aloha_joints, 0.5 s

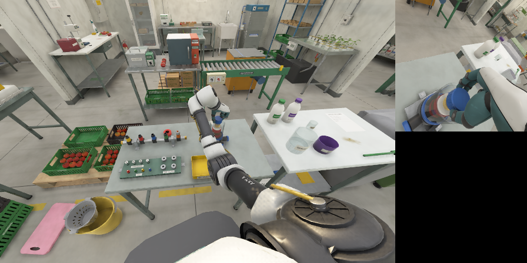R joints 41 4 75 -33 -102 63, 559 -360 185, 0 0 -100, 24 -97 0, 40, tips 16 19 124, 24 74 125, 6 74 125, -10 40 62, -21 39 55. Torso joints 462. Base. Head -22 46. Camera 67 -33 685, 64 -26 -72, -38 -93 0
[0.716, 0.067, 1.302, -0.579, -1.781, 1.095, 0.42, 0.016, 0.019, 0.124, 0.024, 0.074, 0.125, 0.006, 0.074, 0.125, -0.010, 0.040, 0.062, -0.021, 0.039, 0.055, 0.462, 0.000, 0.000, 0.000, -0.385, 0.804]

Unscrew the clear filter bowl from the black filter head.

[0.533, 0.337, 1.670, 0.219, -1.568, 0.186, 0.26, 0.017, 0.048, 0.116, 0.023, 0.059, 0.122, 0.006, 0.060, 0.121, -0.010, 0.041, 0.057, -0.021, 0.040, 0.053, 0.462, 0.000, 0.000, 0.000, -0.384, 0.804]
